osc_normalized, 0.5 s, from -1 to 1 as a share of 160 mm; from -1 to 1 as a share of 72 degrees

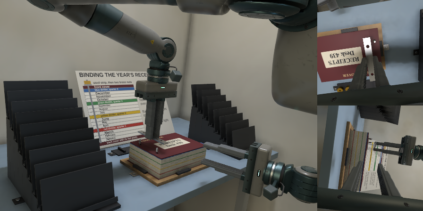R 335 25 94, 93 37 -1, 1 0 100, 40. L 479 124 116, 0 0 -100, -14 99 0, 17. Base. Camera -177 580 383, 80 -57 -21, -56 -82 10

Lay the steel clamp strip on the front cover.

[-0.001, 0.002, 0.000, 0.000, 0.000, 0.000, 0.37, -0.031, 0.071, -0.063, 0.000, 0.000, 0.000, 1.00, 0.000, 0.000, 0.000]
